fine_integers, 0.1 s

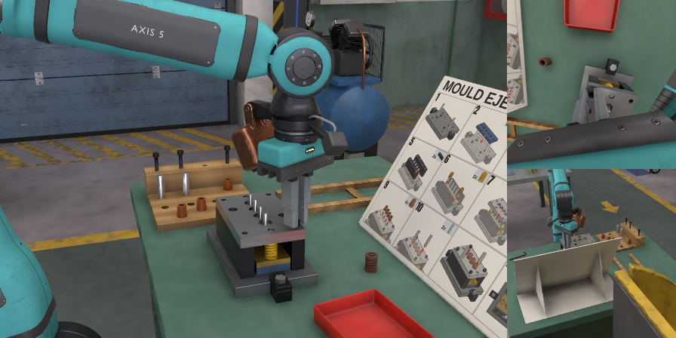R 426 -67 100, 1 0 -100, -89 -46 -1, 11. Camera 171 -744 431, 26 91 -34, 96 -27 -1
42563,-6652,10017,-26818,16314,-117,1080

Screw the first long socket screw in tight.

42607,-6587,9921,-20744,23492,-32,0
